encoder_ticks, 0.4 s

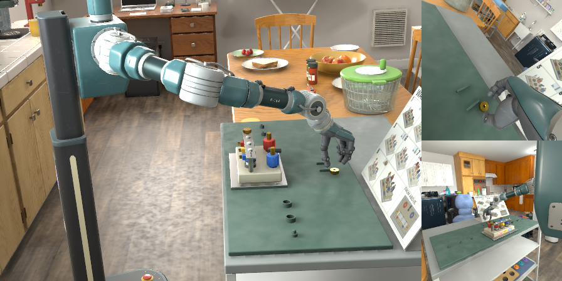R joints 79 68 -98 74 92 -34 -1, 611 -434 855, 0 0 -100, 99 12 0, 36, tips 15 21 124, 24 73 126, 6 72 125, -10 40 66, -22 39 59. Torso joints 686. Base. Camera -216 -1800 1548, 29 88 -36, 94 -33 -5
2947,2819,931,2891,3092,1661,2034,36,15,21,124,24,73,126,6,72,125,-10,40,66,-22,39,59,686,0,0,2048

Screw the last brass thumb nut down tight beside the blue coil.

2928,2809,929,2881,3091,1680,2035,36,15,21,125,24,73,125,6,72,125,-10,41,65,-21,40,59,681,0,0,2048
